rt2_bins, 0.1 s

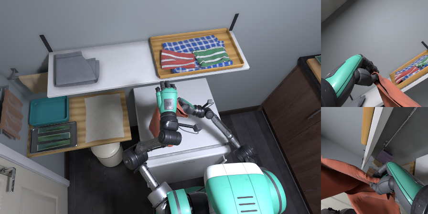R 529 136 333, -33 92 20, 94 33 0, 0, tips 15 39 124, 22 51 125, 3 51 125, -13 47 121, -28 49 110. L 484 171 605, 80 -11 -59, -58 8 -81, 0, tips 15 -42 124, 22 -55 126, 4 -52 125, -13 -57 121, -27 -49 109. Base. Camera 18 328 1360, 45 -12 -88, -19 -98 4

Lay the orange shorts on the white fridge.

0 127 126 129 126 125 128 255 128 128 128 128 128 128 128 128 128 128 128 128 128 128 128 127 129 127 128 128 126 255 128 128 128 128 128 128 128 128 128 128 128 128 128 128 128 128 128 128
